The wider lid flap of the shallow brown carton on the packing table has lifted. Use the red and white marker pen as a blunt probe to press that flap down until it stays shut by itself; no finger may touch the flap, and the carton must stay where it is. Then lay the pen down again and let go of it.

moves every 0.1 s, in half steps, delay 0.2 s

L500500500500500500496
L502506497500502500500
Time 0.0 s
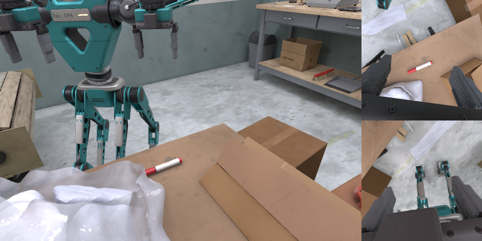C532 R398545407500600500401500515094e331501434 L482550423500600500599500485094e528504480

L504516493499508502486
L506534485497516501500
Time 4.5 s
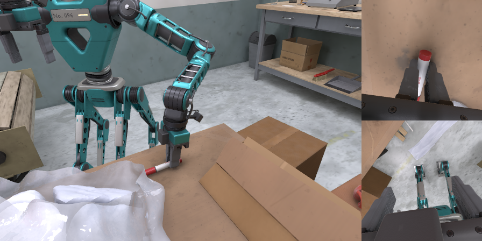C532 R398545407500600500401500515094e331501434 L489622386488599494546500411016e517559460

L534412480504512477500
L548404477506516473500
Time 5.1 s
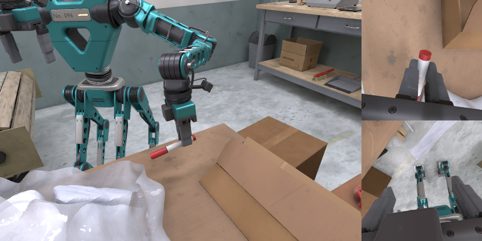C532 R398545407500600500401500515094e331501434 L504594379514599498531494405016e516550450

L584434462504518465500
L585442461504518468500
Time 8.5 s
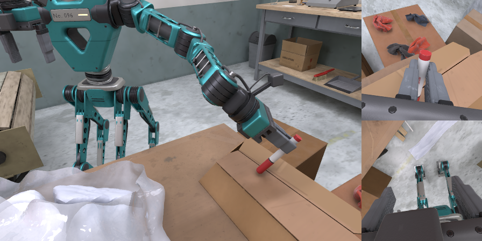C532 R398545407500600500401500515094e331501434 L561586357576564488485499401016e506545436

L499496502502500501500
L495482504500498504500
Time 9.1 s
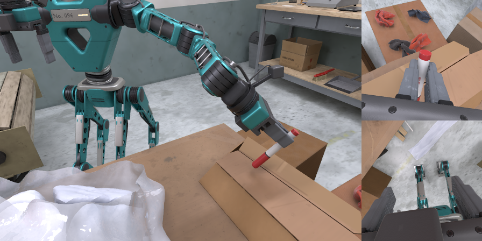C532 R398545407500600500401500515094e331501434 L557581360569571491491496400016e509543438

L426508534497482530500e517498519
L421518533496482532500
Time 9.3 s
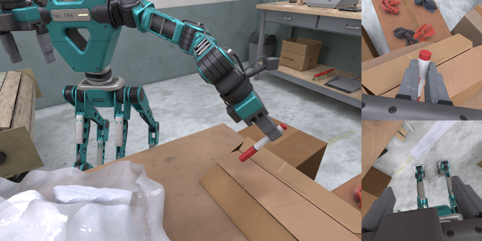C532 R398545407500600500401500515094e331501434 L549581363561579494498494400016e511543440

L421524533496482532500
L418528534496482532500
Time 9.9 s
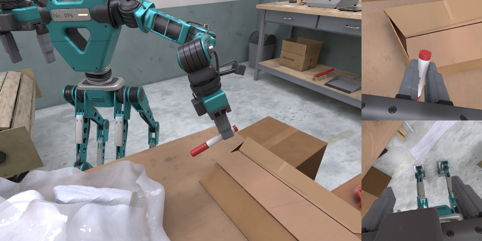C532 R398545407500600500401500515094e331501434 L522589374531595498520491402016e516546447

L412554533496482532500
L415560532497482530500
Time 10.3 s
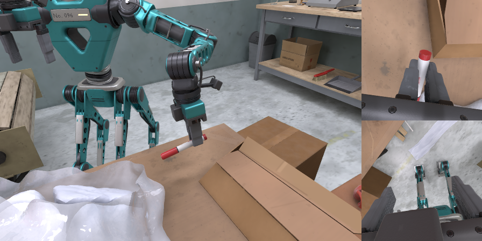C532 R398545407500600500401500515094e331501434 L503601381509600497535494407016e517551453

L444574521495486525500
L461572517497488521500
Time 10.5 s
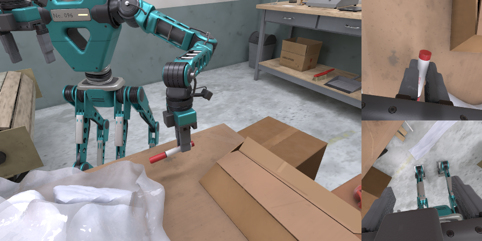C532 R398545407500600500401500515094e331501434 L495609384498600496541497409016e518553456

L476558509498492515500
L488540505
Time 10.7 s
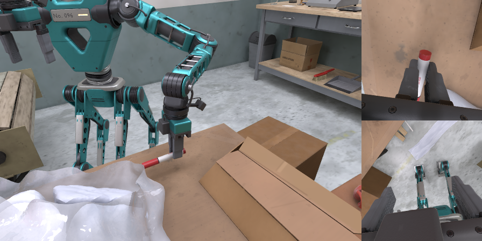C532 R398545407500600500401500515094e331501434 L490617386490599494545499411016e518556459

L495524501
L500514500
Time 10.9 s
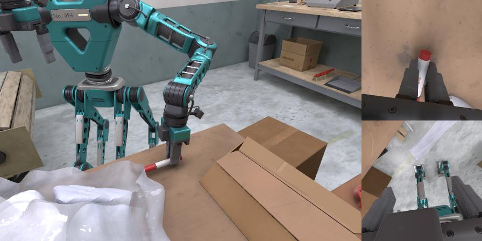C532 R398545407500600500401500515094e331501434 L489622386487599494547500412016e517558459

hold
hold
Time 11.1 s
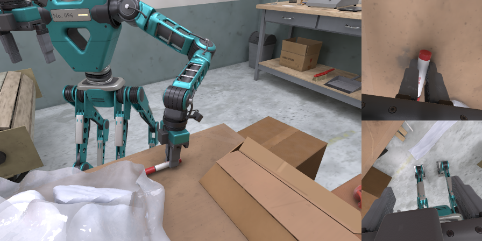C532 R398545407500600500401500515094e331501434 L489623386488599494547500412016e517558459

hold
L500500500
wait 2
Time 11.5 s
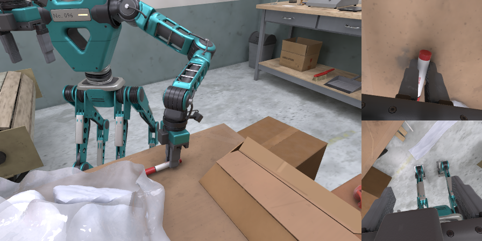C532 R398545407500600500401500515094e331501434 L489623386488599494546500411016e517558459

hold
L500500500500500500524
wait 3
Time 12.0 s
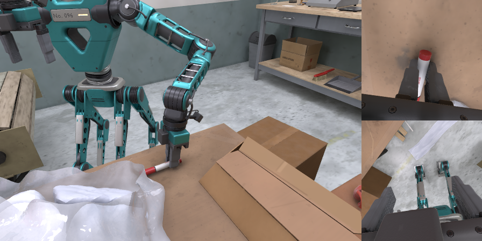C532 R398545407500600500401500515094e331501434 L489623386488599494546500411016e517558459

hold
hold
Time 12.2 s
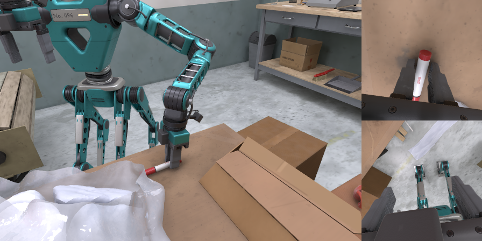C532 R398545407500600500401500515094e331501434 L489623386488599494546500411033e517558459

L500494500
L500478500
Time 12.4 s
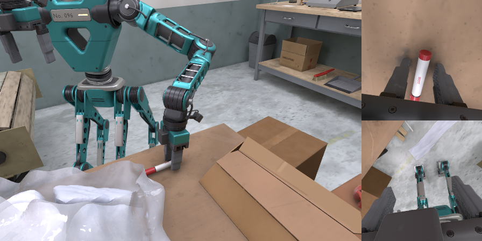C532 R398545407500600500401500515094e331501434 L489623386488599494546500411040e517558459

L500454500
L502424501
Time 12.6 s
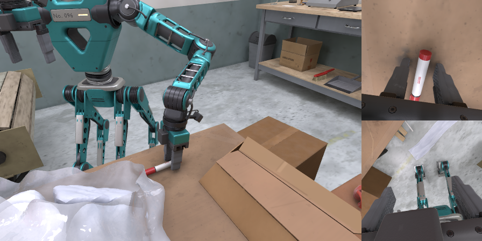C532 R398545407500600500401500515094e331501434 L489622386488599494546500411040e518557459

L500410500
L500424500
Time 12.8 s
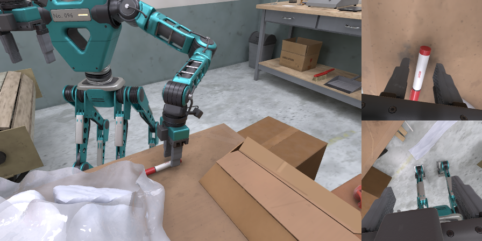C532 R398545407500600500401500515094e331501434 L489616386488599494546500411040e519554459

L500450500
L500478500
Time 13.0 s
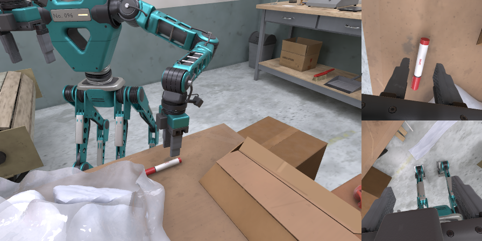C532 R398545407500600500401500515094e331501434 L489606386488599493546500411040e520551459

hold
L500500500
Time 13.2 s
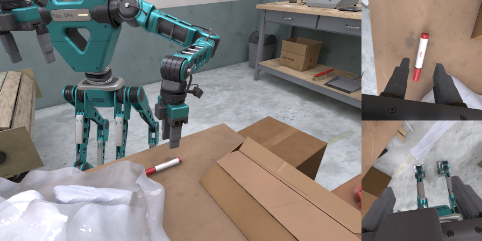C532 R398545407500600500401500515094e331501434 L489601386488599493546500411040e521550459

hold
hold
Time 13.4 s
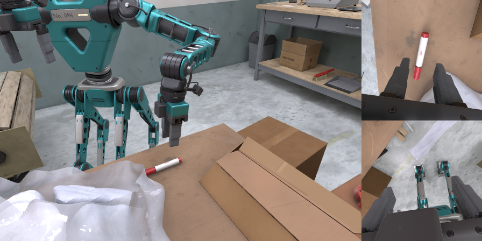C532 R398545407500600500401500515094e331501434 L489601386488599494546500411040e521550459

hold
hold
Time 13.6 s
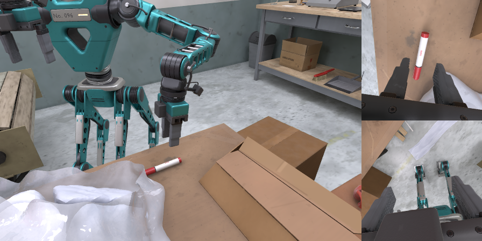C532 R398545407500600500401500515094e331501434 L489601386488599494546500411040e521550459

hold
hold
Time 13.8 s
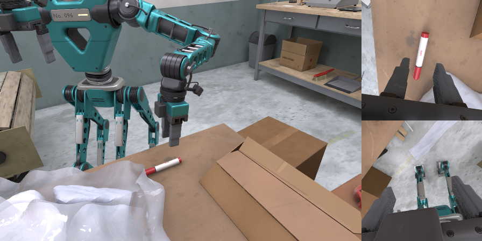C532 R398545407500600500401500515094e331501434 L489601386488599494546500411040e521550459

hold
hold
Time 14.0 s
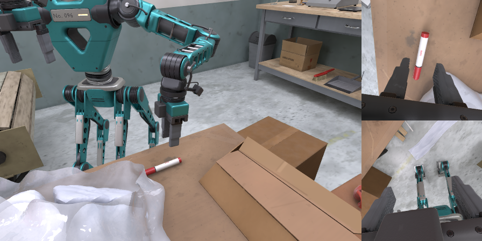C532 R398545407500600500401500515094e331501434 L489601386488599494546500411040e521550459

done
